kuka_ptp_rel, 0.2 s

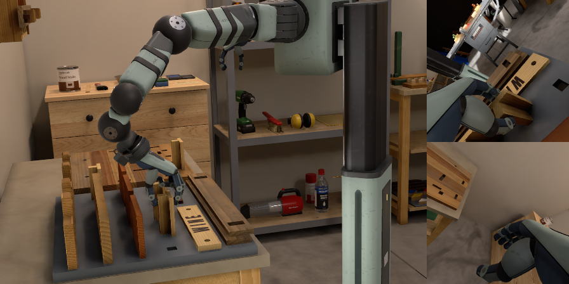R joints 148 77 33 118 52 7 -64, 467 -350 275, 1 0 -100, 98 18 1, 50, tips 13 8 105, 18 71 106, 3 71 105, -10 72 102. L joints 94 54 -43 54 -64 -64 -155, 200 596 97, 0 0 -100, 76 64 0, 31, tips 13 -17 104, 20 -60 106, 5 -61 105, -8 -34 55. Torso joints 832. Base. Camera -515 1731 540, 45 -86 -23, -89 -45 -5

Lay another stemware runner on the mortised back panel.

L: GRIP(14.4)
L: SET_thumb({thumb_x 0.0, thumb_y -3.7, thumb_z -1.0})
L: SET_index({index_x 0.0, index_y 2.8, index_z -0.9})
L: SET_middle({middle_x 0.0, middle_y 0.7, middle_z -1.0})
